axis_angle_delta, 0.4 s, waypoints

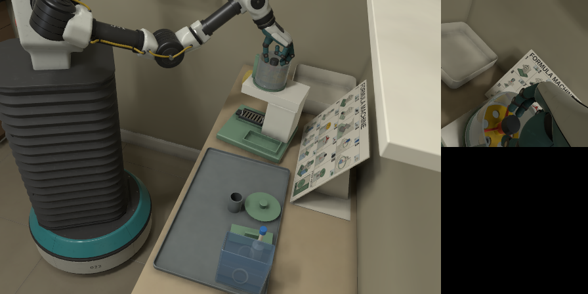R 690 -194 1059, 0 0 -100, 95 -31 0, 37, tips 14 21 124, 24 72 125, 6 72 125, -10 42 61, -22 40 56. Base. Camera 158 -1181 1633, 27 69 -67, 96 -27 11

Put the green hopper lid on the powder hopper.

position: -0.5 -0.7 3.1; gripper: 3.6; thumb: 0.0 0.1 0.0; index: -0.1 0.0 0.0; middle: 0.1 0.0 0.0; ring: 0.0 -0.1 0.4; little: 0.0 0.0 0.3
base: 0.0 0.0 0.0
